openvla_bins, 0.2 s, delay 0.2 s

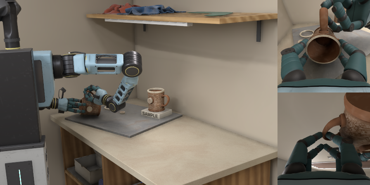R -274 -5 2118, -74 -30 60, -33 94 7, 4, tips 18 -9 131, 19 12 131, -19 5 130, -19 -6 130. L -311 74 2140, 93 11 35, 32 20 -92, 71, tips 19 43 131, 19 -45 131, -19 -47 131, -19 45 131. Base. Camera 1463, -4 -97 -24

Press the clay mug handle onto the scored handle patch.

127 132 128 128 128 128 0 128 131 126 128 127 128 128 124 125 128 133 126 128 128 128 128 128 128 128 128 128 128 128 128 128 128 128 128 128 128 128 128 128 128
